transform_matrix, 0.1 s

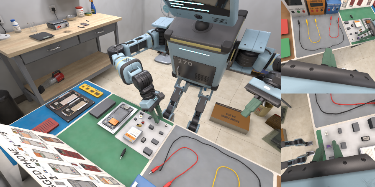R 526 -1 887, 1 47 -88, 100 -2 1, 28. L 457 305 1042, 58 -27 -77, -44 -90 -1, 0. Base. Camera 984 209 1452, -63 -44 -64, -57 82 0
right matrix: 0.011 1.000 0.012 0.526 0.880 -0.015 0.474 -0.001 0.474 0.005 -0.880 0.887; gripper: 0.028
left matrix: 0.691 -0.435 0.577 0.457 -0.338 -0.900 -0.274 0.305 0.638 -0.006 -0.770 1.042; gripper: 0.000
base: 0.000 0.000 0.000

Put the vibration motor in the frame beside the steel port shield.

right matrix: 0.011 1.000 0.012 0.526 0.880 -0.015 0.474 -0.001 0.474 0.005 -0.880 0.880
left matrix: 0.692 -0.435 0.577 0.457 -0.338 -0.900 -0.274 0.305 0.638 -0.006 -0.770 1.042
